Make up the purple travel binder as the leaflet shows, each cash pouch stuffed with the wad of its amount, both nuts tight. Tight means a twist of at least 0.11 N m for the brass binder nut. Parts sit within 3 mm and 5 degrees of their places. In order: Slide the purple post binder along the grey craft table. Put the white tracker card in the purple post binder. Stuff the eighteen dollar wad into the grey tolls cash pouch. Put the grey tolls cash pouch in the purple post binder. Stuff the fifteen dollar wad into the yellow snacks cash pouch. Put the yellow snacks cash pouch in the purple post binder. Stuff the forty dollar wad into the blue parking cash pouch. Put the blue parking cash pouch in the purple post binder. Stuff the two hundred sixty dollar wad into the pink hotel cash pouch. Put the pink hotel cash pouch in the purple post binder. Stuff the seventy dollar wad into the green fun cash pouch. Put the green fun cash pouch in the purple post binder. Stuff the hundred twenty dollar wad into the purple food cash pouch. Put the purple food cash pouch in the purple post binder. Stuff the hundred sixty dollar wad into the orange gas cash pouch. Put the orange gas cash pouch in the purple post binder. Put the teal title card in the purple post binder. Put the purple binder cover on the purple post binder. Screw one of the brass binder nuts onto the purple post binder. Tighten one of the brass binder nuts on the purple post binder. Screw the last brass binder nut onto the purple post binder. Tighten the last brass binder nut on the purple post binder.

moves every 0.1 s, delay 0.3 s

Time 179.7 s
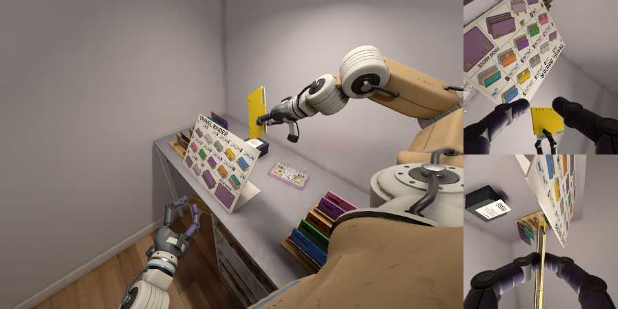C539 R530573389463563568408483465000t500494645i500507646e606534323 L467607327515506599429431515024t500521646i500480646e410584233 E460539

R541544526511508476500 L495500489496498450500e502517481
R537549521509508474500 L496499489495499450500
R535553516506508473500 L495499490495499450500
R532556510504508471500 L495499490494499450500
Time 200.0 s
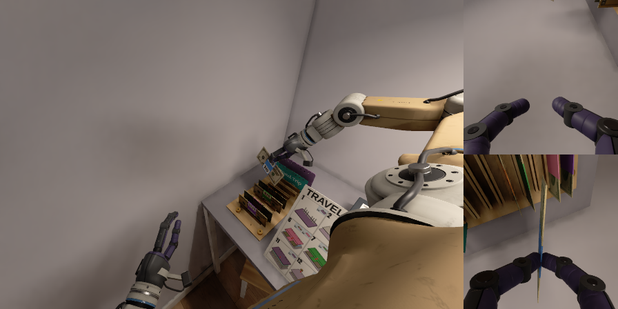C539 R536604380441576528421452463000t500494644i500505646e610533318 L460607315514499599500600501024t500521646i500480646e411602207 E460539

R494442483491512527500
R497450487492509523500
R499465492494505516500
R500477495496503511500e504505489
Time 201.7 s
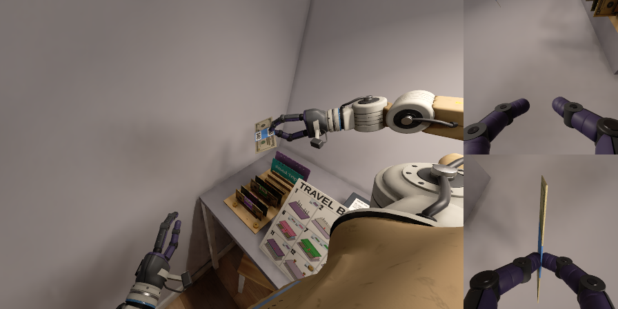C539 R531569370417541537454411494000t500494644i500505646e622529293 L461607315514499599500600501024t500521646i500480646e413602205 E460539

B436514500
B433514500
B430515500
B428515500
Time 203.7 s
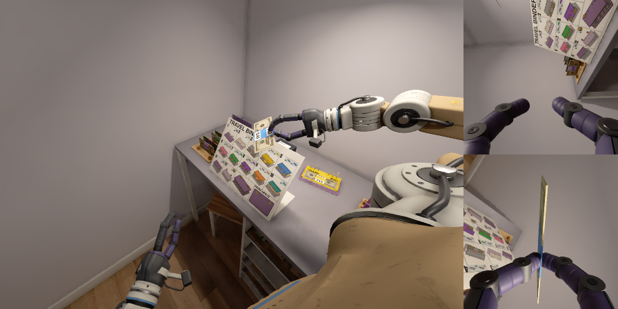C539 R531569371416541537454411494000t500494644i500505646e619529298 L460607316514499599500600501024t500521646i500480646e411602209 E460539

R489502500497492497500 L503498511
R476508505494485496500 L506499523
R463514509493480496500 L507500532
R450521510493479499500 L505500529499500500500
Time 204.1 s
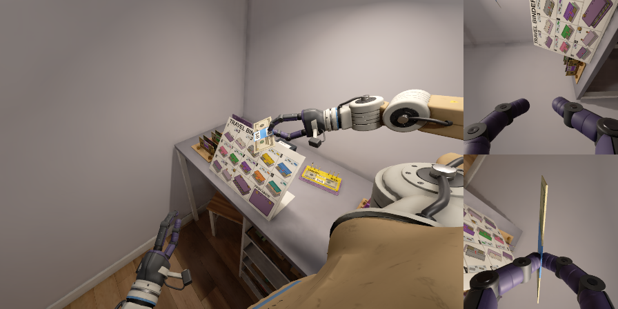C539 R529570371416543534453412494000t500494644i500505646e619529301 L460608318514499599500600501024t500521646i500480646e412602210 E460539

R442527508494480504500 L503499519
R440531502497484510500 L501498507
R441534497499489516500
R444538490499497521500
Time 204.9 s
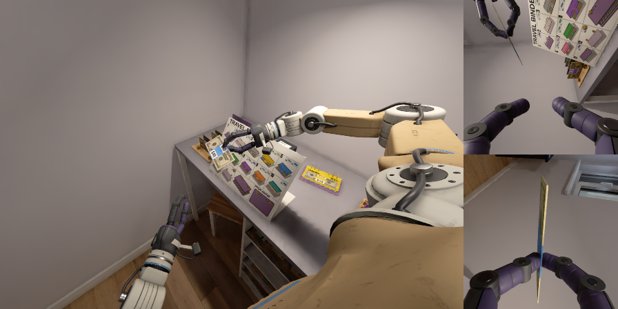C539 R488593372403525492477404487000t500494644i500505646e591554336 L463608330514500599500600500024t500521646i500480646e418600218 E460539

R504517464494529511500
R509509474495523506500
R508505483496516503500
R504501492498508502500
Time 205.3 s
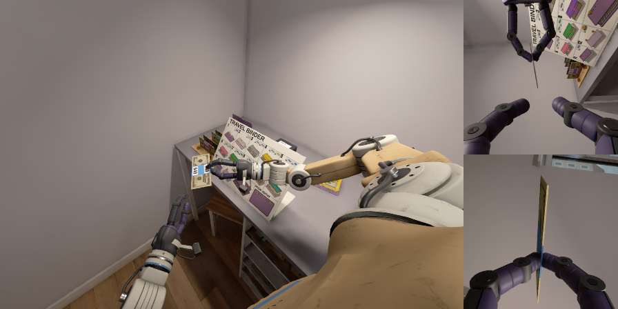C539 R480606360403500522499400495000t500494644i500505646e589571330 L463608330514500599500600500024t500521646i500480646e418600218 E460539

L500499499
hold
hold
hold
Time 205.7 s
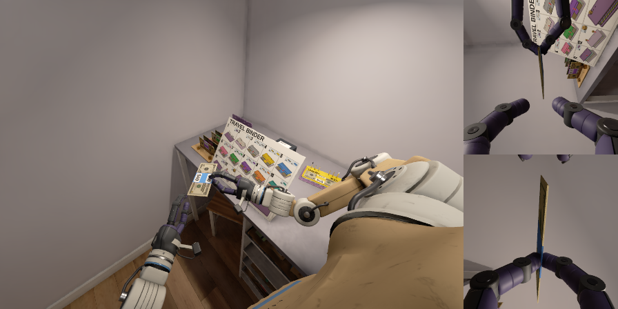C539 R482608355408497540503400500000t500494644i500505646e589577327 L463608331514500599500600500024t500521646i500480646e418600219 E460539

hold
R500498497
R500498496 L500499498
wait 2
L500498498
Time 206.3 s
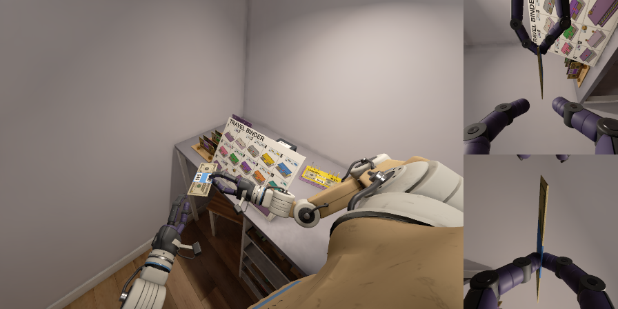C539 R482608355409497540503400500000t500494644i500505646e589577327 L463608331514500599500600500024t500521646i500480646e418600218 E460539

hold
L501498499500500499500t500496500i500504500
L501499502499500498500
L502499506498500497500i500504500
L503499511498501497500t500496500i500504500
L504499512498501498500i500504500
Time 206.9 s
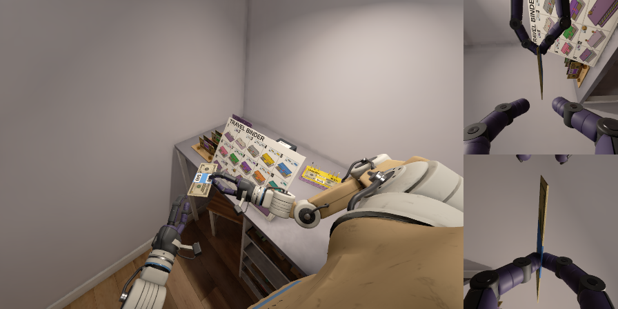C539 R482608354409497540503400500000t500494644i500505646e589577327 L464608331514500599501600500021t500519646i500482646e419600219 E460539

L502499510499500499500t500496500i500504500
L501498506t500496500i500504500
R500498498 Li500504500
Lt500496500i500504500
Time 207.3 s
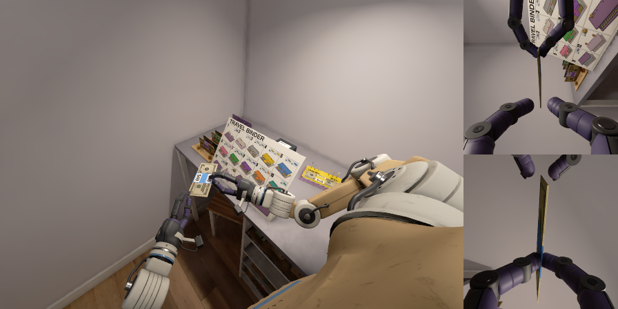C539 R482608354409497540503400500000t500494644i500505646e589577327 L465608336515502599504600497012t500514646i500486646e421599222 E460539

L500499498t500496500i500504500
Li500504500
Lt500496500i500505500
Lt500496498i500508496
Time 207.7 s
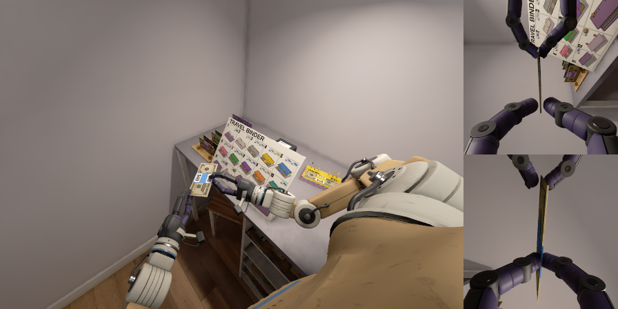C539 R482608354409497540503400500000t500494644i500505646e589577327 L465608337515502599504600497003t500510646i500491646e422599223 E460539

Rt500514492i500476486 Lt500484491i500525485
Rt500500501i500499500 Lt500474482i500538471
Rt500498500i500502500 Lt500471480i500541467
Rt500497500i500504500
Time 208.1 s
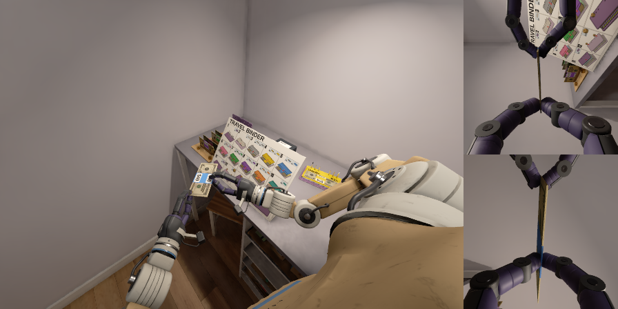C539 R482608354408497540503400500000t500494644i500505646e589577327 L465608337515502599504600497000t500507645i500494646e422599223 E460539

Rt500490499i500511499
Rt500486500i500514500
Rt500488501i500510501
Rt500496501
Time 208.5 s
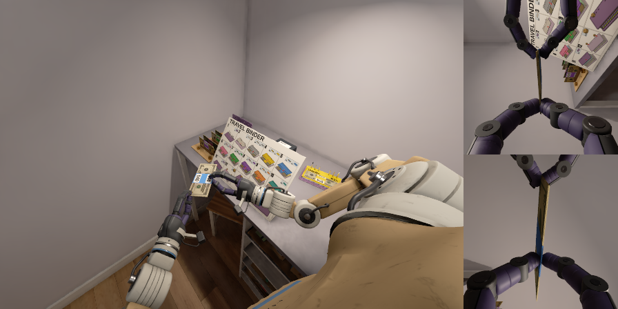C539 R482608354409497540503400500005t500489645i500510646e589577327 L465608337515502599504600497000t500505644i500494645e422599223 E460539

R503499497
R508499495
R516502492500497498500
R524508491501492494500
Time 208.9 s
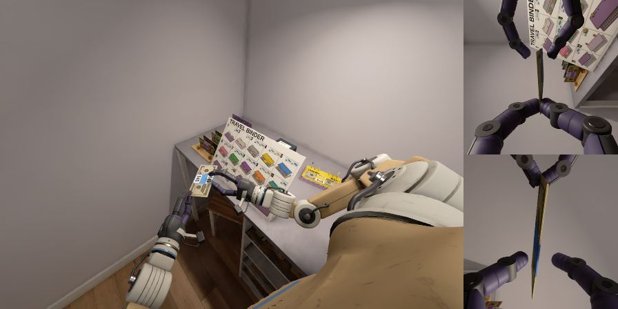C539 R483608354409497540503400500024t500479646i500520647e590576327 L465608337515503599504600497000t500505644i500494645e422599223 E460539

R530515491502486489500
R535521492503479484500
R541522491503475480500
R545519488504474478500
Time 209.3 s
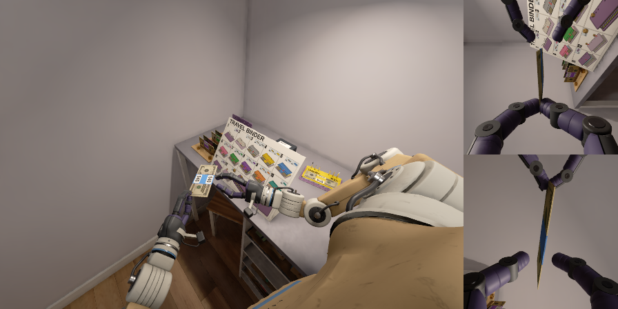C539 R492612351405504531495400498024t500479646i500520647e596568327 L465608337515502599504600497000t500505644i500494645e422599223 E460539

R550514484505475477500
R555509481507477476500
R558503477508479477500
R558498474509482478500
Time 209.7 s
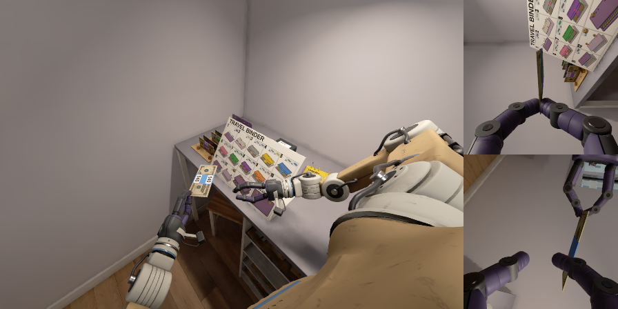C539 R510621346405532498469406486024t500479646i500520647e602550327 L465608337515502599504600497000t500505644i500494645e421599223 E460539

R558496472509485478500
R557495471509488479500e506453481
R558495470509490480500
R557495470510491481500
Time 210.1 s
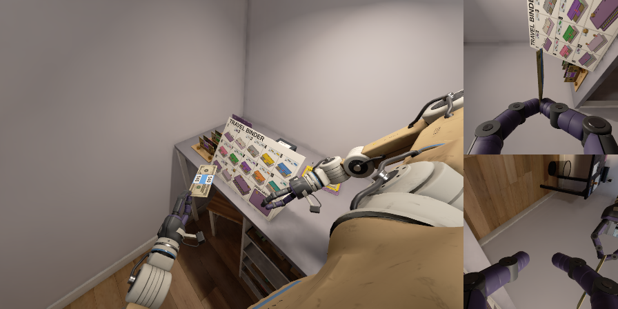C539 R534623336422561483447423465024t500479646i500520647e607529322 L465608337515502599504600497000t500505644i500494645e421599223 E460539

R557497470510493481500
R557499470510494482500
R557501469510495482500
R557503469511496482500
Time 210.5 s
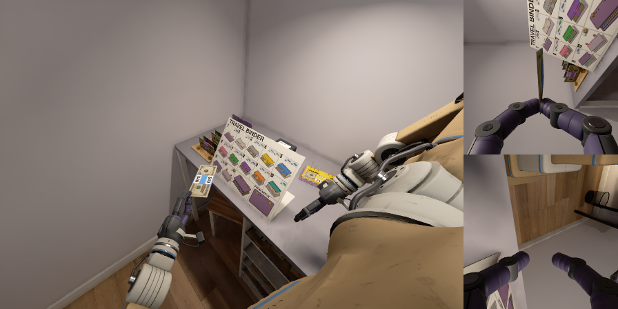C539 R559623325444582486433446449024t500479646i500520647e606511314 L465609337515502599504600497000t500505644i500494645e421599223 E460539

R556506470511497482500
R556509471511497482500
R551510473510497484500
R544510477509498486500
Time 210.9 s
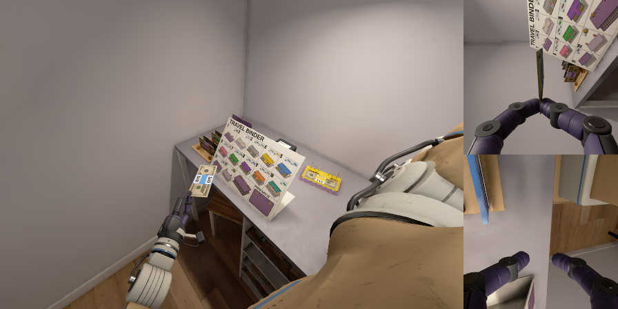C539 R583625313467594497426473439024t500479646i500520647e605502307 L465609337515502599504600497000t500505644i500494645e421599223 E460539

R533508482507499489500
R521505487504499492500
R511502492502500495500
R504500496501500498500
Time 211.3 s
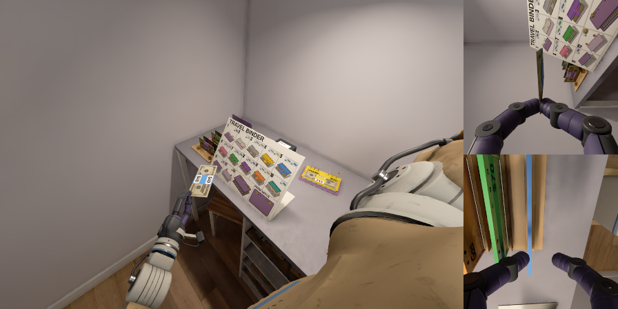C539 R602629304486599509425496434024t500479646i500520647e609504302 L465609337515502599504600497000t500505644i500494645e421599223 E460539

R501499498
hold
hold
hold
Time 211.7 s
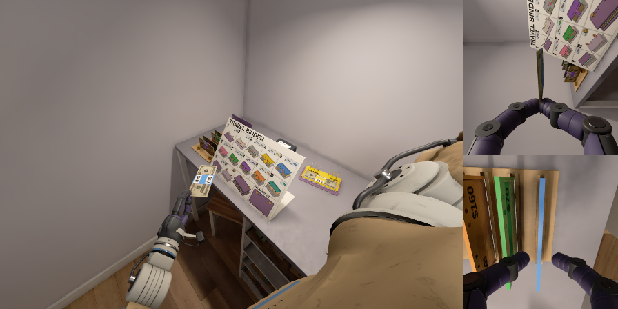C539 R606630303490599511425500434024t500479646i500520647e610505301 L465609337515502599504600497000t500505644i500494645e421599223 E460539

hold
R500499500
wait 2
R500499498
hold
Rt500504500i500494500
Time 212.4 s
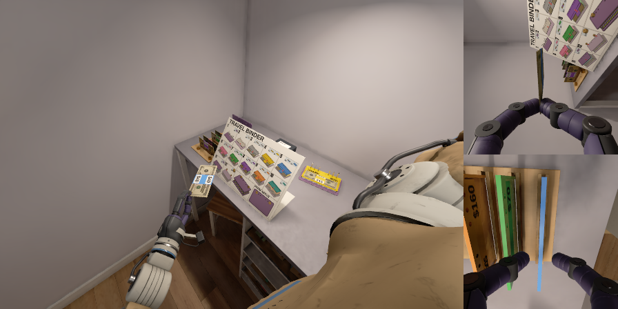C539 R606631303490599511425500434024t500479646i500520647e610505302 L465609337515502599504600497000t500505644i500494645e421599223 E460539

R499501499
R499505500t500504500
R499509500t500504500i500494499
R498512500t500504500i500494499
R498513499t500504500i500495500
R499513499t500504500i500496500e506515501
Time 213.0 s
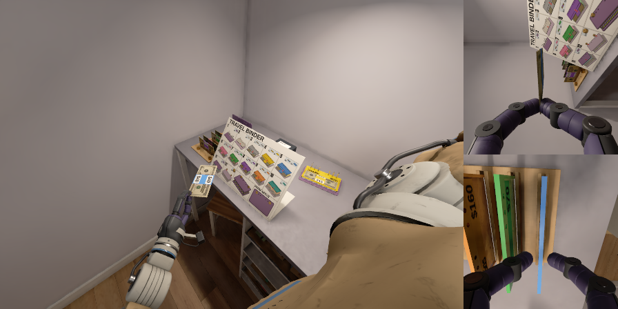C539 R606633304490599511425500434013t500484646i500514647e611508303 L465609337515503599504600497000t500505644i500494645e421599223 E460539

R500510499t500504500i500496500e505512500
R500507498t500504500i500495500e503509501
Rt500505498i500491496e501505502
Rt500517491i500474484
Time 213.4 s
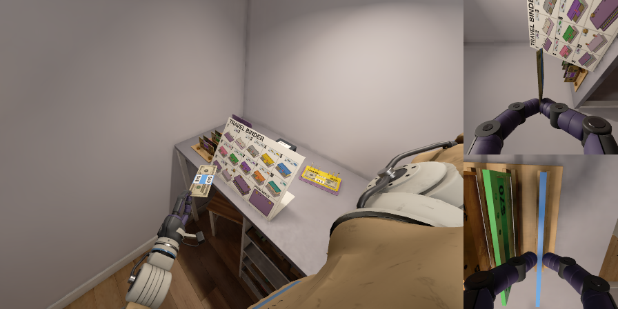C539 R605638304490599511425500434003t500489646i500509647e613513303 L465609337515503599504600497000t500505644i500494645e421599223 E460539

Rt500527482i500460469
Rt500530480i500459467
Ri500458467
R499492498
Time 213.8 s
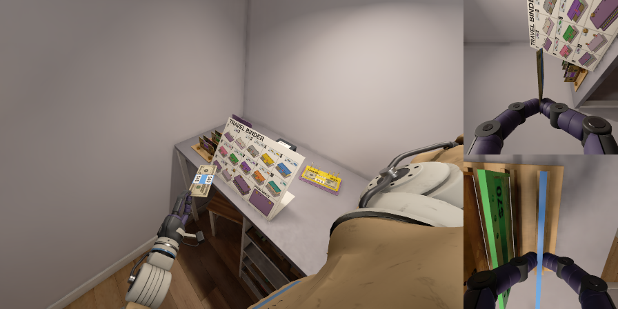C539 R605639304490599511425500434000t500491645i500507646e613514304 L465609337515502599504600497000t500505644i500494645e421599223 E460539

R500484499
R500472499t500528482
R500462498501501501500
R499456498
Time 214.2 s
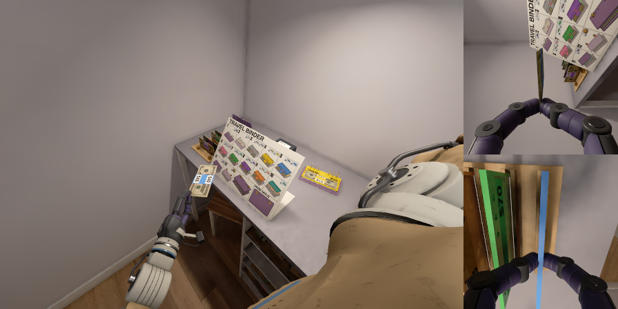C539 R605637304490599511425500434000t500492644i500507646e612511303 L465609337515502599504600497000t500505644i500494645e421599223 E460539

R498455500
R490461507498501504500e468467508
R480468517496502508500e464477526
R465479527493504512500e468488534
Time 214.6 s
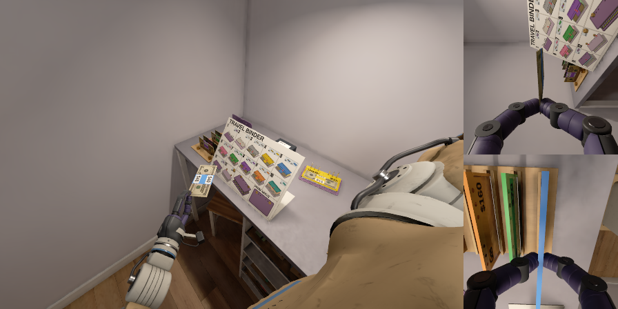C539 R605620304490599512424500435000t500492644i500507646e604494298 L465609337514502599504600497000t500505644i500494645e421599223 E460539

R453488534492505515500e478496528
R446495533492506516500
R442498530491507516500
R442500526492507515500e506512511
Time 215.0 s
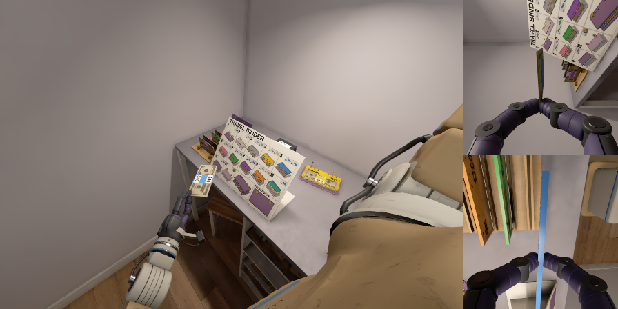C539 R592610314477597504422484439000t500492644i500507646e591488309 L465609337514503599504600497000t500505644i500494645e421599223 E460539

R439503524492507515500
R438505522492508516500
R439507520492509516500
R439508518493510517500
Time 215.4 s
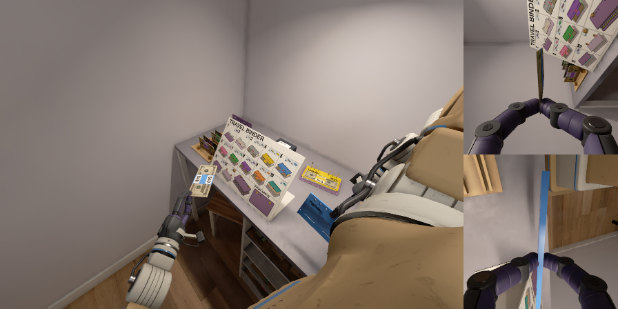C539 R566611326456590495423460450000t500492644i500507646e591492314 L465609337515502599504600497000t500505644i500494645e421599223 E460539

R439508516493511519500
R439507516493514522500
R442505516492516525500
R451502516492518527500
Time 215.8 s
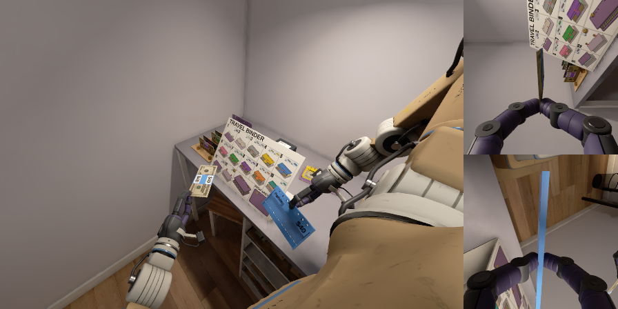C539 R540615334435576492430436467000t500492644i500507646e599507322 L465609337515503599504600497000t500505644i500494645e421599223 E460539

R461499515493519528500
R470494515494519529500
R478491515495519529500
R487489514496518527500
